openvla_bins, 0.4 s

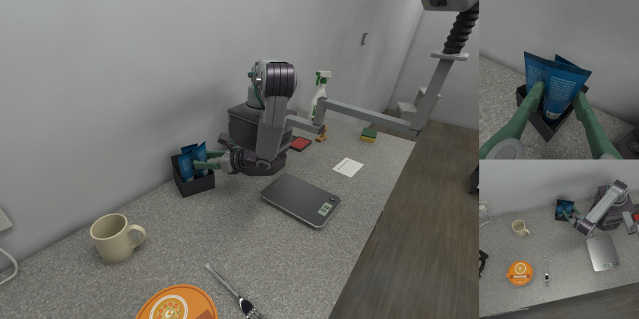R -115 1 778, -86 1 50, 43 -49 75, 50. Camera 539, 2 -84 -54

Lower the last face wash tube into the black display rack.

128 137 133 128 128 128 103
